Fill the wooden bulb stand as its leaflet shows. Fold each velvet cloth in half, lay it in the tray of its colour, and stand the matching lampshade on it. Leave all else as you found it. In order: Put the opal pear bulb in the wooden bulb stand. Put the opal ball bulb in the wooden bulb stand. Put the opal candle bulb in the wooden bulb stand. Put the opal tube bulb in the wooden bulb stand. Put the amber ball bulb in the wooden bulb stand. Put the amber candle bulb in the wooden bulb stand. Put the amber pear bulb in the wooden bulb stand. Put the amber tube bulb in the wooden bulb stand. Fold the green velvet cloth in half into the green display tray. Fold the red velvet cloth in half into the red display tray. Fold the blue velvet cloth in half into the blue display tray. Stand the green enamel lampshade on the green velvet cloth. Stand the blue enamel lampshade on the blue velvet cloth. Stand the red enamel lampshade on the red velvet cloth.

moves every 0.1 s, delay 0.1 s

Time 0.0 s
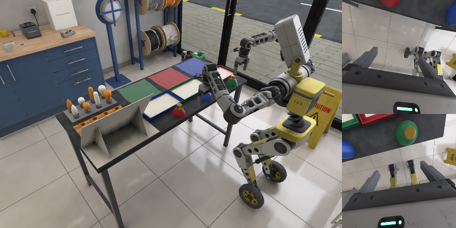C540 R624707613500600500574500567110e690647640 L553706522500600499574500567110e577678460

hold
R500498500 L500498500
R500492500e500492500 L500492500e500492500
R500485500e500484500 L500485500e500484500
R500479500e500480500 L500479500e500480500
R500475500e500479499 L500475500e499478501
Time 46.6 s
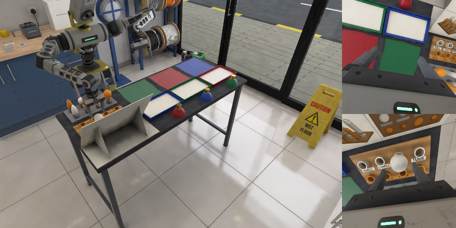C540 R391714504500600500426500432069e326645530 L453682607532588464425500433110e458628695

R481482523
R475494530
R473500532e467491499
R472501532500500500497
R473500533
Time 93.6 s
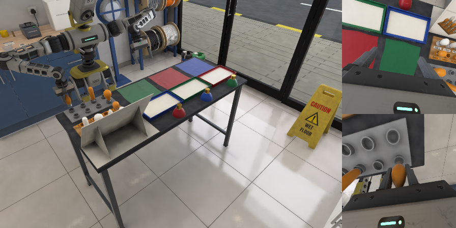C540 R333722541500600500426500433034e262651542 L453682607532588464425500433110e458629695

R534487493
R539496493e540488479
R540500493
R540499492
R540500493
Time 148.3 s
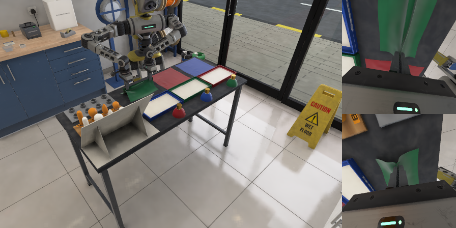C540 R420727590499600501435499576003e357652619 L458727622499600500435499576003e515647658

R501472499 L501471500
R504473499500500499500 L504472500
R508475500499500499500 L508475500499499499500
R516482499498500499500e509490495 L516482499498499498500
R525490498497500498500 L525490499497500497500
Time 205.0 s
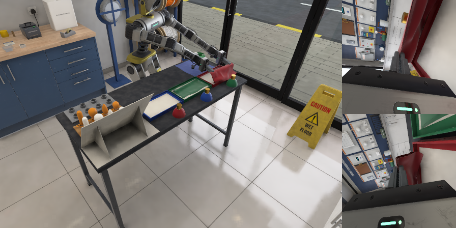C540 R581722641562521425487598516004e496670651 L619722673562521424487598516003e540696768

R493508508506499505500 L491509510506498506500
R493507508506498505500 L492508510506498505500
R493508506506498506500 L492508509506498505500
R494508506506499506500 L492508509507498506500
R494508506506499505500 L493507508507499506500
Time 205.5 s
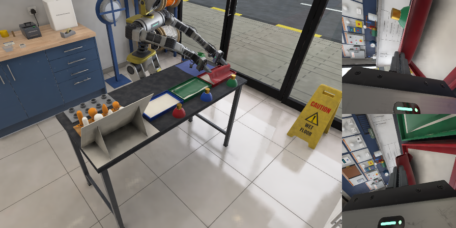C540 R577726645562536430476593527004e496667646 L614727678562536430476593526003e542691775

R495507506507499505500 L494507507506500505500
R495507505507500506500 L494507507506499505500
R495507505506500506500 L495507507507499506500
R495507506506499506500 L495507507507499506500
R494507506506499506500 L495507507506499506500
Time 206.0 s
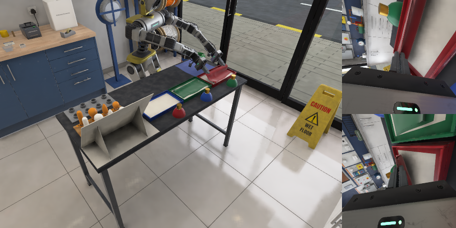C540 R574731649558551436466586538004e496666643 L611730682558551436466586537003e545684778

R494508505506500505500 L494508506506500506500
R494508505506500505500 L494508506506500505500
R494509506507500506500 L494509507507500505500
R494509506507500506500 L494509507507500506500
R494508505505500505500 L495507505505500505500
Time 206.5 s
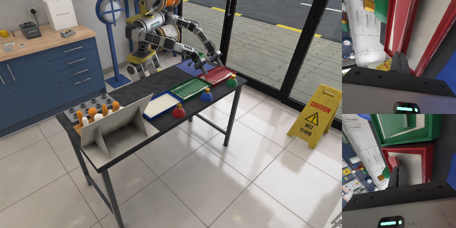C540 R571735652552564444457577547004e495666640 L607735686552564444457577547003e547679779

R496506504504500504500 L496507505505500504500
R497505503503500503500 L497505504504500503500
R497504502503500502500 L498503502502500502500
L499501501501500501500
R500500500500500501500
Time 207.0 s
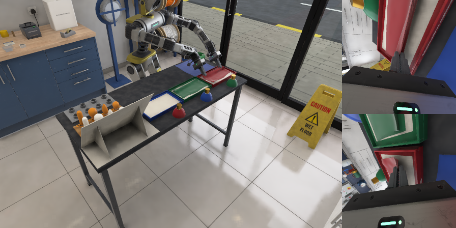C540 R569738654548571449452571552004e494666639 L605738688548571448452571552003e548677778

R500500500
L501500500
hold
R499500500500501500500 L500500500
R497500501 L499500500500501500500
R496500502500502500500 L499501500
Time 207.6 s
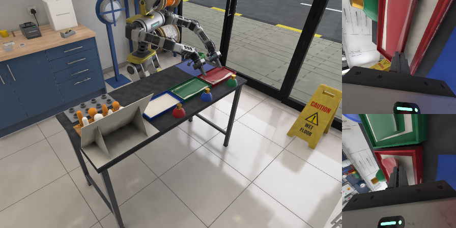C540 R568738654547571448452570553004e494666639 L605738688548571448452570552003e548677778

R496500502500503500500 L499500499500502500500
R496500502500503500500 L499500499
R496500502 L499500500500502500500
R496500501500501500500 L499501500
R498500500
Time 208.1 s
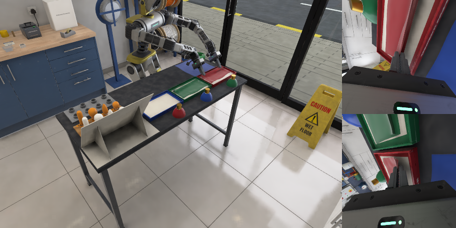C540 R566738655546571447454570554004e495667640 L605738687546571446454570554003e548676778

R499500500500501500500
L500500500
hold
hold
R500499499500500500513 L500499500501500500514
R500497499 L500497500
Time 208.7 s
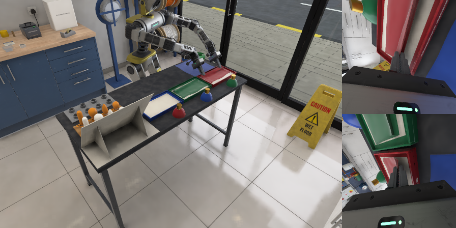C540 R566738655545571446455570555004e495667640 L604738687545571446454570554003e548676778

hold
hold
hold
R497495504 L496495504499501500500
R493489509500500501503 L492489508
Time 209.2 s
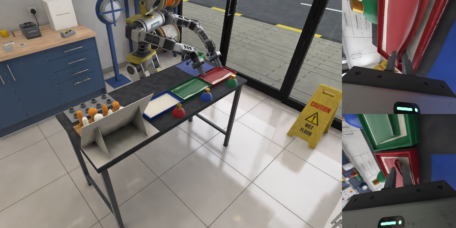C540 R566737655545571446455570555017e495666639 L604737687545571447454570555017e549676778

R490483512501500502500 L489483512501500501503
R488480514503500503506 L487480514503500503508
R487478515505499505500 L485479515505500505500
R486479516507499507506 L484479516508499507507
R485482516509499508500 L484482518509499508500
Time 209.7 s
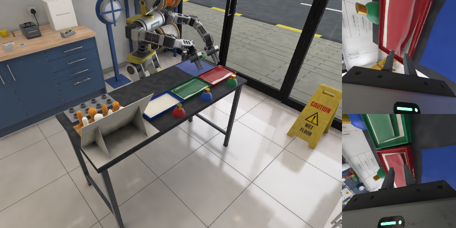C540 R559727663541577451450564558032e495660637 L597727695541576451450564558033e547670787

R483486518510499509507 L482486519510499509506
R482492520511499509500 L481491520511499509500e500485507
R481496520511499509506 L480495521511499509506
R481498519511500510500 L480499521511499510500
R481500520510500510505 L480501521511500510506
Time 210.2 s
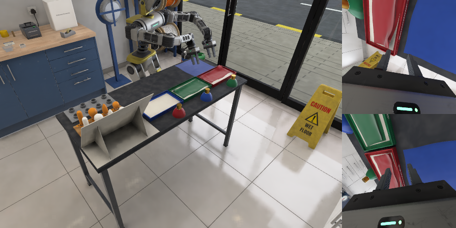C540 R549721673528591468440542568045e493657633 L587721706528590468440543568044e547662791

R481501521510499509500 L480501521511500510500
R481501520511499509506 L481500521511499510506
R481500520511500510500 L480500521511499510500
R481500520510500510504 L480500521511499510504
R483500518509499508500 L483500519509499508500
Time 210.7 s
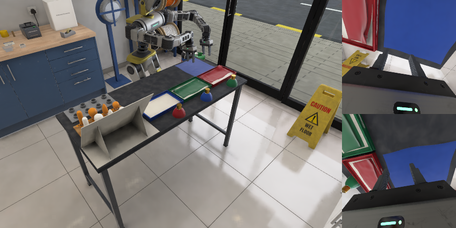C540 R538721684510599488434516573060e493660632 L575721718510599488434516573060e547660793

R486499515508499507500 L486500515508500507500
R490500511506500505500 L489500511506500505500
R493500507504500504500 L492500508504500504500
R496500504
R499500501501500500503 L499500501501500501503
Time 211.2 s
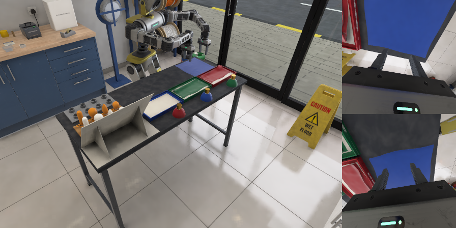C540 R532721691500600499432500573060e492663631 L569721724500600499432501574060e546659793

hold
hold
hold
hold
L504500497497500497495
L508500493494500494489
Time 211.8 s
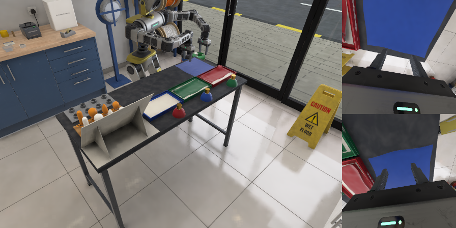C540 R532721691500600500432500573063e492663631 L569721724500600499432501574063e547659793

L512501490492500493500
L515501487490500491494
L516501487489499490500
L516501487489499489494e496499508
L516501486488500489500
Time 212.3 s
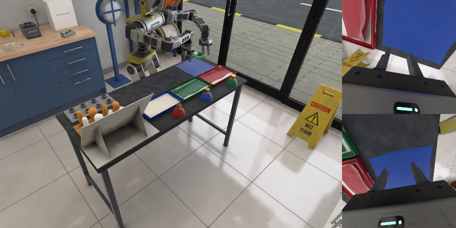C540 R532721691500600500432500573063e492663631 L577721718516597482434525571040e545660796

L516500486488500490494
L516500488489500490500
L516500487489500489494
L516500487489500489500
L516500487489500490493
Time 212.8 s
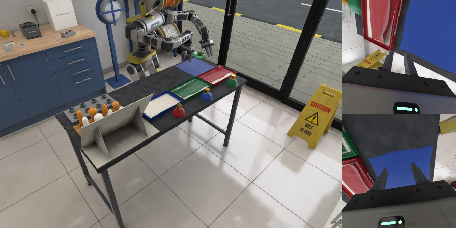C540 R532721691500600500432500573063e492663631 L586722710535585462442552563028e543662799

L517501486489500490500
L517503485489500490500
L517509483492500493500
L517514483495500496500
L515515485
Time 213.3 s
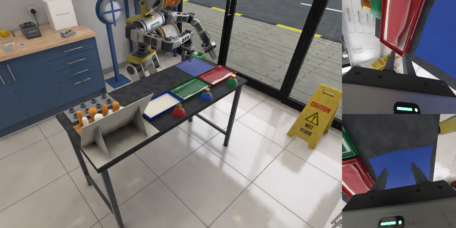C540 R532721691500600500432500573063e492663631 L595725702548571448452571552021e543667797

L511513488
L508511491
L506508494
L503504497
hold
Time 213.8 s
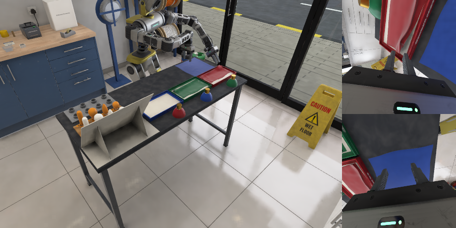C540 R532721691500600500432500573063e492663631 L601731697549569447452572551021e546671789

hold
L501502498
L502504497
L503505495
L504506495
L504508494
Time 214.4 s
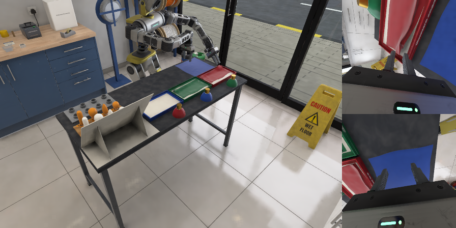C540 R532721691500600500432500573063e492663631 L601732695549569447453572551021e547672787

L504508494
L504506495
L503505496501500499500
L502504497
L501503498500500500500
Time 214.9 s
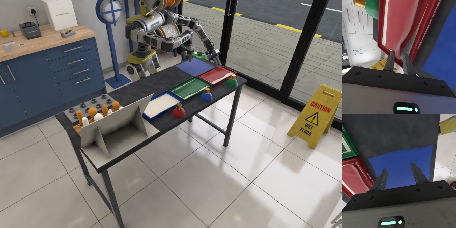C540 R532721691500600500432500573063e492663631 L603736692549570447453572551021e548674783

hold
L500501500
hold
hold
L500500500500500500479
hold
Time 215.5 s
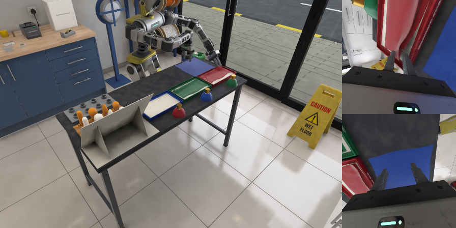C540 R532721691500600500432500573063e492663631 L604737692549570447453572551021e548675783

hold
hold
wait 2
L501498499502500502500
L501497499503500503500
L501495499505500505500
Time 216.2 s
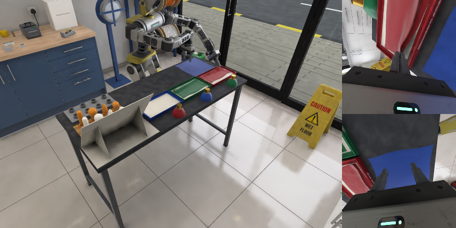C540 R532721691500600500432500573063e492663631 L604736692548571448452571552003e548674782

L501494500507500506500
L501493498507500506500
L501494498507500506500
L502494499507500506500
L501494499507500506500e505489487
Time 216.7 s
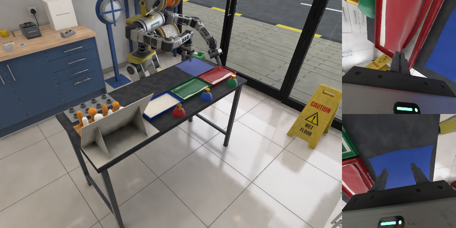C540 R532721691500600500432500573063e492663631 L605733691540581457445559560003e551670777

L501493499507499507500
L501493499507500507500
L501494499506500505500
L501495499505500504500
L501496499504500504500
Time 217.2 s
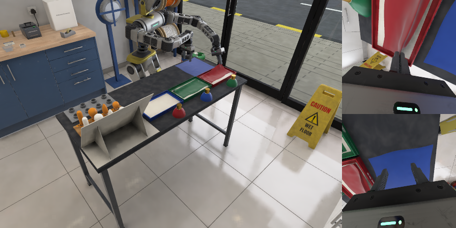C540 R532721691500600500432500573063e492663631 L605730691530590468439544566003e553665770

L500497500
L500499500501500501500
hold
hold
hold
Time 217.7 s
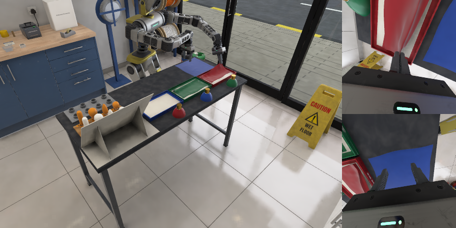C540 R532721691500600500432500573063e492663631 L605729690526592471437539568003e554664767

L500502500501500501500
L500504500502500502500
L499507500503500502500
L499508500503500503500
L500508500503500503500
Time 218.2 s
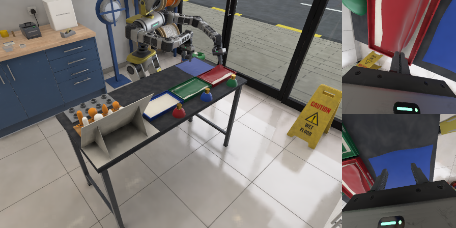C540 R532721691500600500432500573063e492663631 L605731690524594475436535569003e554665765

L501507500503500502500
L500505500502500502500
L500503500
L500501500501500501500
L500501500501500500500
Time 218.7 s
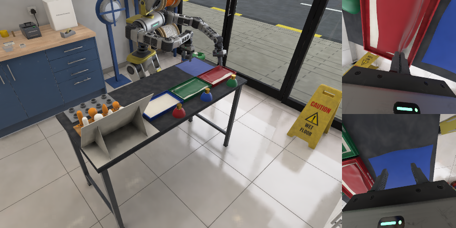C540 R532721691500600500432500573063e492663631 L605734690520595478435530570003e554666761

hold
L500500500
L500500500500500500523
hold
hold
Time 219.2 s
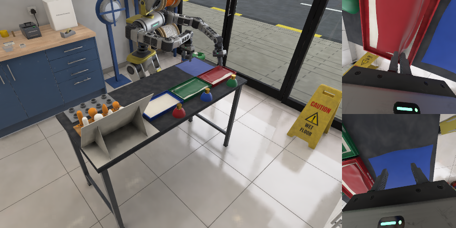C540 R532721691500600500432500573063e492663631 L605734690520596478435530570022e554666760

hold
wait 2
L499495501
L498490502
L497486504
L496484505
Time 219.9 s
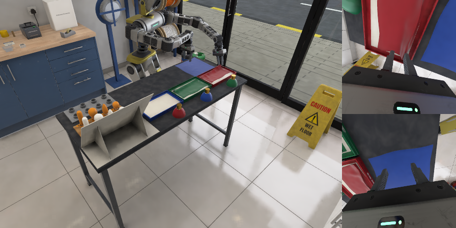C540 R532721691500600500432500573063e492663631 L605731691520596478435530570026e554665761

L496484504
L497487503
L498490502
L499493502
L499496501
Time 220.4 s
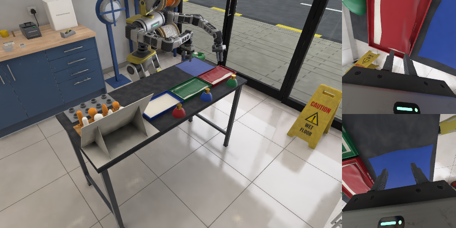C540 R532721691500600500432500573063e492663631 L603724693520596478435530570026e554662766

hold
hold
hold
R500502501 L495502506500500501503
R500504501 L488504512502500502509
R500507501 L482506517503500503500e499496515
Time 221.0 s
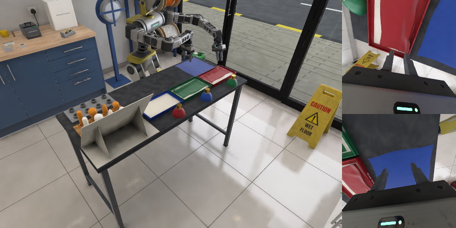C540 R532721691500600500432500573063e492663631 L602723694520596479435529570029e554661767

R500509500 L478507521504500504505
R500509500 L477508523505500505500
R500508501 L477508523505500505505
R500508501 L477508523505500505500
R500509501500501500497 L476507524505501504506
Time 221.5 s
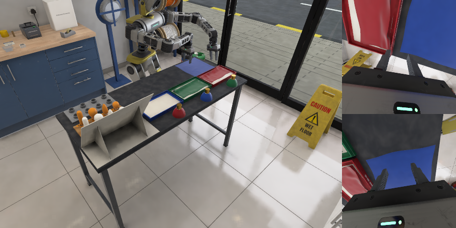C540 R532725691500600500432500573063e492665632 L590727705513598486433519572045e553661777

R500509501 L476507523504501504500
R500509501 L477508523504500505505
R500509501 L477508523505500505500
R501509501 L477508523505500504504
R501513501501500500500 L479512521504500504500e495498512
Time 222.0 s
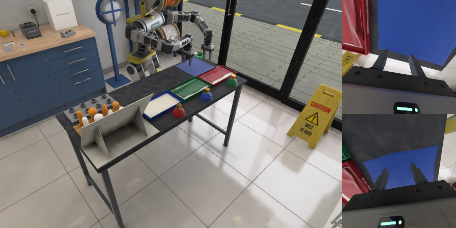C540 R532731692500600500433500574060e492668633 L577731718505600494433507574055e549661787

R500518500 L483517517504500504500e496502508
R500521500 L490520509e498506502
R500521500 L496521504
R500518500 L499518501
R499513500 L500513500
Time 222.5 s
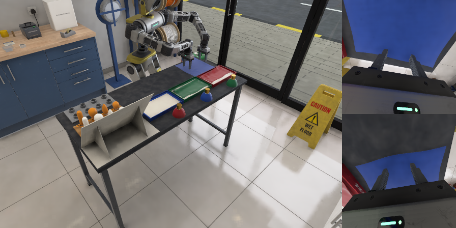C540 R532740692500600500433499574060e491673634 L569740725500600500433500574059e547663791

R500506500
L500501500
R500500500
hold
L500501499
R500503499 L500503499
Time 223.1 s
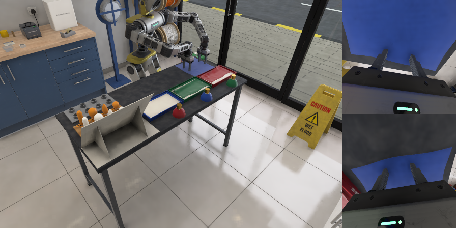C540 R532744692500600501433499574060e491675635 L569744725500600500433500574059e547664790

R500505499499500500500 L500505499
L500505500
R500501501 L500504500
R500502500 L500504501
R500503500
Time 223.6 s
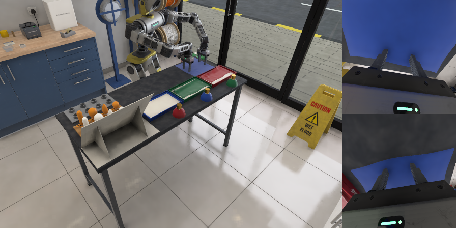C540 R532745692500600500433500574060e491675635 L569745725500600500433500574060e547665789

R500503500
R500504500
hold
hold
L500505500
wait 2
R500504500500500500496 L500504501500500501495
hold
R500503500
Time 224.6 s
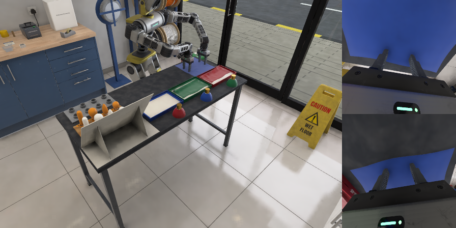C540 R532745692500600500433500574057e490675635 L569745725499600500433500574055e548665789

L500504501500500500500
R500503499500500500494 L500504501500500500495
R500504499
hold
hold
R500504499500500500493 L500505501500500500493
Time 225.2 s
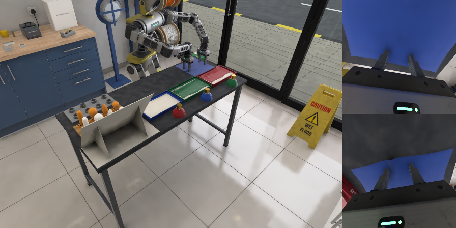C540 R532745692500600500433500574052e490675635 L569745725500600500433500574052e548665789

hold
hold
L500504500
R500504499500500500494 L500504500500500501494
hold
